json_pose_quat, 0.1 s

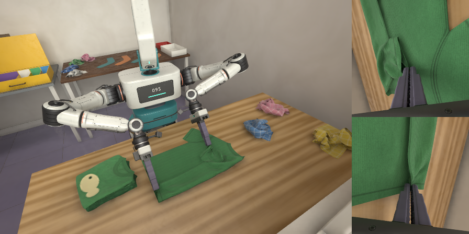R 555 -167 825, 71 1 -71, 71 1 71, 4. L 443 150 827, 68 1 -73, -73 -1 -68, 2. Base. Camera 964 -215 1450, -76 29 -59, 40 91 -6
{"right": {"position": [0.555, -0.167, 0.825], "rotation": [0.268, 0.647, 0.660, 0.272], "gripper": 0.004}, "left": {"position": [0.443, 0.150, 0.827], "rotation": [0.261, -0.662, 0.654, -0.258], "gripper": 0.002}, "base": [0.000, 0.000, 0.000]}

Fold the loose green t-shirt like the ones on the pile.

{"right": {"position": [0.554, -0.168, 0.824], "gripper": 0.016}, "left": {"position": [0.438, 0.153, 0.826], "rotation": [0.248, -0.667, 0.660, -0.241], "gripper": 0.016}}
